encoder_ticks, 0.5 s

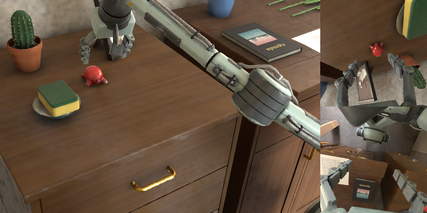R joints 160 10 -105 76 -23 107 -113, 332 34 183, 0 0 -100, 0 100 0, 116. L joints -37 133 37 37 132 -85 -28, 649 566 95, 50 -9 -86, 17 98 0, 84. Torso joints 227. Camera -159 981 592, 65 -48 -58, -56 -83 5
3869,2164,857,2915,1788,3266,767,116,1629,3566,2471,2472,3555,1084,1724,84,227

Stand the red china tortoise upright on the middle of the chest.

3869,2164,857,2915,1787,3266,767,116,1776,3532,2446,2619,3508,1049,1814,116,227
